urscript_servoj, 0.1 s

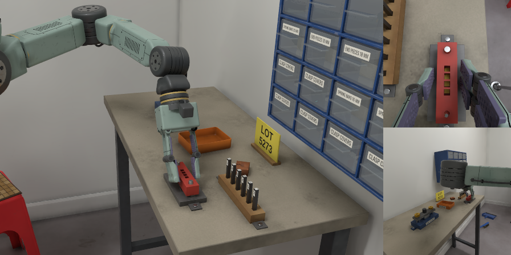R joints -26 98 91 120 75 57 17, 530 -353 45, -16 -46 -87, -95 33 0, 38. Torso joints 617. Base. Camera 22 -990 508, 58 71 -40, 78 -62 3
servoj([-0.4454, 1.7048, 1.5828, 2.1018, 1.3164, 0.9986, 0.2985])
rq_move(174)
set_torso([0.617])
set_base([0.000, 0.000, 0.0000])

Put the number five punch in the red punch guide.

servoj([-0.4501, 1.7106, 1.5719, 2.1053, 1.3102, 0.9993, 0.2885])
set_base([0.000, 0.000, -0.0001])
